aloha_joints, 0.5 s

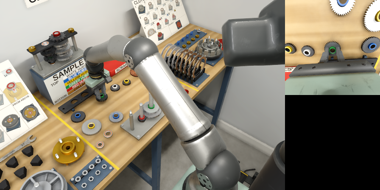R joints 9 50 1 73 -1 56 -9, 672 -92 40, 0 0 -100, -3 100 0, 24. Torso joints 546. Base. Camera -32 361 816, 49 -52 -70, -75 -66 -3
[0.155, 0.879, 0.020, 1.274, -0.019, 0.986, -0.163, 0.22, 0.546, 0.000, 0.000, 0.000]

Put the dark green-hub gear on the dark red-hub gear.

[0.243, 0.603, 0.091, 1.583, -0.064, 0.957, -0.450, 0.12, 0.547, 0.000, 0.000, 0.000]
